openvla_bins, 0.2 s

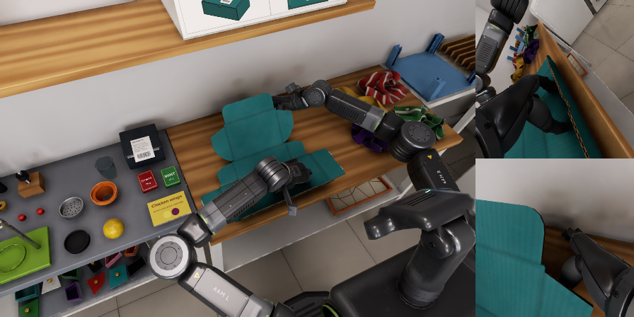R 95 -132 1088, -53 74 41, -45 -65 61, 96, tips 15 -36 107, 21 129 107, 4 130 108, -12 131 104, -31 125 83. L 166 83 952, -10 35 93, -91 34 -22, 81, tips 14 1 124, 24 -95 125, 6 -94 125, -10 -40 65, -21 -39 58. Base. Camera 833, 1 -59 -81

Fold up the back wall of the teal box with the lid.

130 136 114 128 128 128 255 128 128 128 128 128 128 128 128 128 128 128 128 128 128 128 128 128 128 128 128 128 207 128 128 128 128 128 128 128 128 128 128 128 128 128 128 128 128 128 128
